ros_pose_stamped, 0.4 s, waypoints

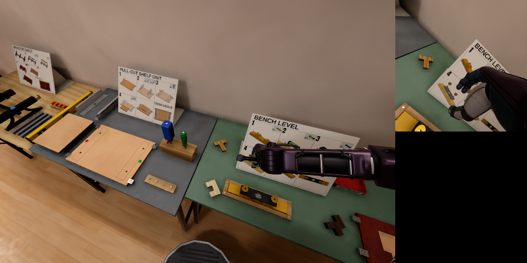R 456 -167 1048, 0 0 -100, 98 -21 0, 34, tips 13 17 104, 20 63 105, 5 64 105, -8 34 55, -18 33 49. Base. Camera 127 7 1585, 64 9 -77, 13 -99 0
pose: {position: {x: 0.4557, y: -0.1666, z: 1.0482}, orientation: {x: 0.777, y: 0.629, z: 0.001, w: 0.000}}
gripper: {position: 0.0339}
thumb: {thumb_x: 0.0131, thumb_y: 0.0173, thumb_z: 0.1042}
index: {index_x: 0.0197, index_y: 0.0632, index_z: 0.1054}
middle: {middle_x: 0.0051, middle_y: 0.0643, middle_z: 0.1048}
ring: {ring_x: -0.0085, ring_y: 0.0337, ring_z: 0.0550}
little: {little_x: -0.0182, little_y: 0.0332, little_z: 0.0494}
base: {forward: 0.0000, left: 0.0000, turn_left: 0.000}

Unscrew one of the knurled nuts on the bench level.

pose: {position: {x: 0.4079, y: -0.1646, z: 0.9340}, orientation: {x: 0.819, y: 0.574, z: 0.000, w: -0.001}}
gripper: {position: 0.0419}
thumb: {thumb_x: 0.0128, thumb_y: 0.0121, thumb_z: 0.1042}
index: {index_x: 0.0197, index_y: 0.0668, index_z: 0.1054}
middle: {middle_x: 0.0051, middle_y: 0.0665, middle_z: 0.1054}
ring: {ring_x: -0.0085, ring_y: 0.0337, ring_z: 0.0560}
little: {little_x: -0.0180, little_y: 0.0331, little_z: 0.0497}
base: {forward: 0.0000, left: -0.0002, turn_left: 0.000}
